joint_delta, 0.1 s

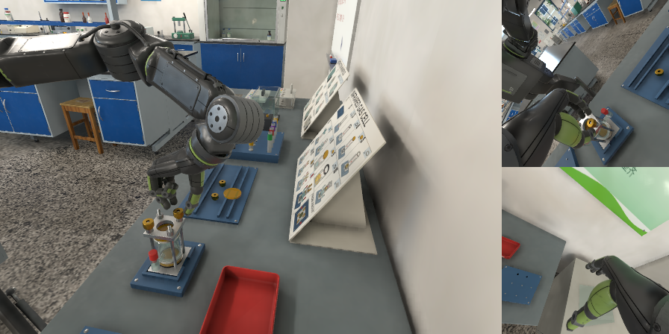R joints 117 37 -76 95 82 -98 56, 502 -149 423, 0 0 -100, 100 0 0, 96, tips 15 -12 123, 21 106 124, 4 106 125, -13 107 122, -28 104 102. L joints 99 31 -118 55 129 -114 -163, 476 284 145, -10 -11 -99, 99 -5 -9, 26, tips 15 -26 124, 24 -67 125, 6 -67 125, -10 -40 66, -21 -39 59. Torso joints 452. Base. Camera 787 -55 467, -38 79 -48, 90 44 1

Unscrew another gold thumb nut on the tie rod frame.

L489501502501494509499490t500495500i500505500m501505500r500500499l501500500 B500500500
